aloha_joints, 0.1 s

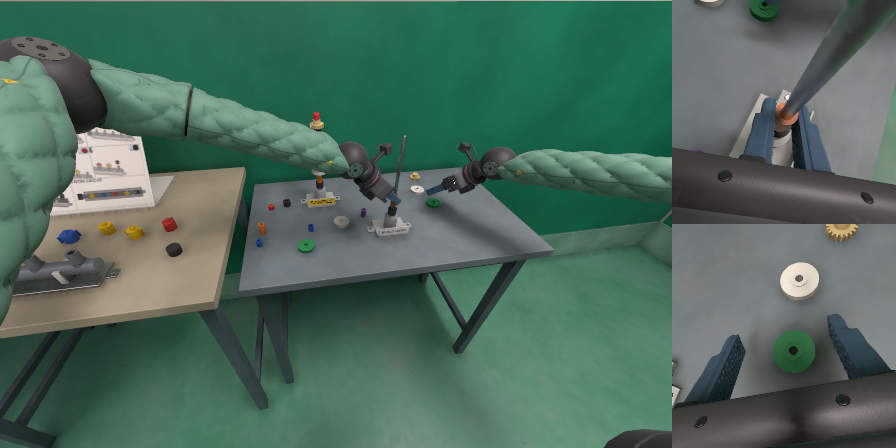R joints 107 74 -120 103 -90 30 1, 832 -496 74, 63 33 -71, 46 -89 0, 76. L joints 107 10 -116 98 -84 21 10, 737 -299 117, 15 -69 -71, -98 -22 1, 16. Torso joints 516. Camera 147 -21 545, 76 -13 -64, -18 -98 0
[1.861, 0.167, -2.016, 1.704, -1.459, 0.365, 0.180, 0.14, 1.861, 1.290, -2.102, 1.803, -1.579, 0.515, 0.026, 0.69, 0.516]

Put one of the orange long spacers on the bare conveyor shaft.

[1.860, 0.160, -2.035, 1.702, -1.459, 0.347, 0.181, 0.26, 1.862, 1.291, -2.102, 1.804, -1.579, 0.516, 0.026, 0.69, 0.516]
